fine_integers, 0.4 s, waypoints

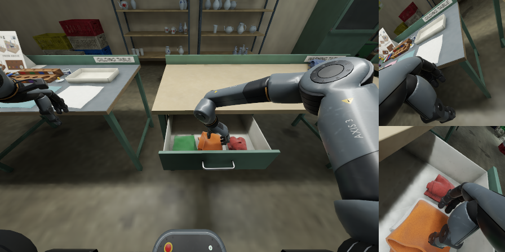R 564 -140 714, 10 13 -99, -6 -99 -13, 53, tips 17 12 124, 27 82 125, 6 82 125, -16 82 121. L 480 470 940, 0 1 -100, -90 -44 -1, 54, tips 17 -11 124, 27 -82 125, 6 -82 125, -16 -82 121. Base. Head 0 45. Camera 131 0 1236, 71 0 -71, 0 -100 0
56435,-13971,71391,-30075,1052,-1387,5338,1711,1212,12380,2674,8192,12495,560,8208,12457,-1575,8232,12108,48008,46952,93963,-26587,16587,2,5433,1684,-1104,12389,2674,-8186,12462,560,-8188,12453,-1574,-8207,12073,0,0,0,16,7868

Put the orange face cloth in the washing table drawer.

56436,-16125,70239,-29746,1164,-1352,5367,1719,1170,12381,2692,8189,12504,560,8187,12453,-1587,8265,12108,47989,46963,93972,-26584,16584,7,5427,1676,-1115,12389,2652,-8183,12464,560,-8278,12481,-1541,-8186,12144,2,0,-1,16,7859
